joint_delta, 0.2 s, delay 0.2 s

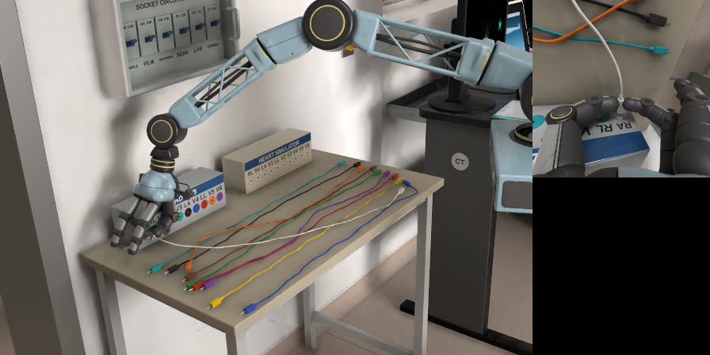R joints 2 69 16 59 -2 43 -67, 977 146 36, 17 24 -96, 30 91 28, 4, tips 0 -16 157, 30 95 176, 0 12 159, -30 95 176. Torso joints 570. Base. Camera 260 1490 799, 27 -88 -38, -96 -27 -6

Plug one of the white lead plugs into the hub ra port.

R500501500499500500499499t500499500i500500500m500500501r500500500 B500500500
